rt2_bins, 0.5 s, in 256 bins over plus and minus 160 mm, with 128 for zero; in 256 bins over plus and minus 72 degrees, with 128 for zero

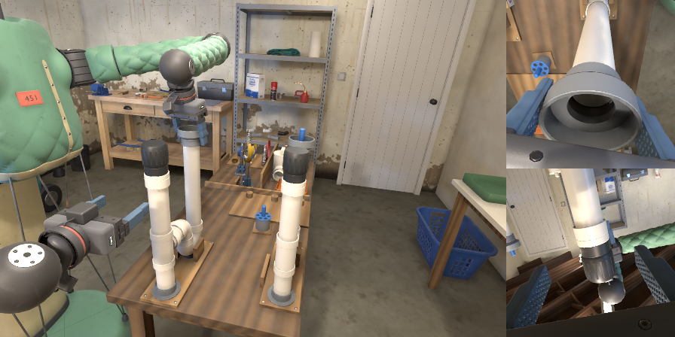R 614 -332 358, 4 100 -4, -100 4 0, 86. L 629 9 402, 7 24 -97, -96 29 0, 74. Base. Camera 945 -785 655, -15 91 -38, 98 18 5

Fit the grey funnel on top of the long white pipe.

0 128 128 128 128 128 128 56 128 128 115 128 128 128 106 128 128 128
